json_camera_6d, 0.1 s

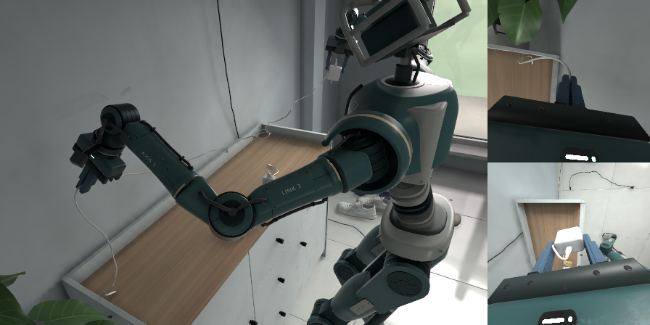R 376 -388 1430, -8 76 65, 94 27 -19, 53. L -371 55 805, -57 69 45, -69 -70 19, 3. Base. Camera 809, -8 -86 -50
{"right": {"position": [0.376, -0.388, 1.430], "rotation": [0.321, -0.594, 0.738, 0.944, 0.269, -0.194], "gripper": 0.053}, "left": {"position": [-0.371, 0.055, 0.805], "rotation": [-0.444, 0.202, -0.873, -0.692, -0.696, 0.190], "gripper": 0.003}, "base": [0.000, 0.000, 0.000]}

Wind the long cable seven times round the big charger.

{"right": {"position": [0.380, -0.391, 1.433], "rotation": [0.330, -0.601, 0.728, 0.939, 0.288, -0.188], "gripper": 0.044}, "left": {"position": [-0.371, 0.055, 0.805], "rotation": [-0.444, 0.202, -0.873, -0.692, -0.696, 0.190], "gripper": 0.004}, "base": [0.000, 0.000, 0.000]}
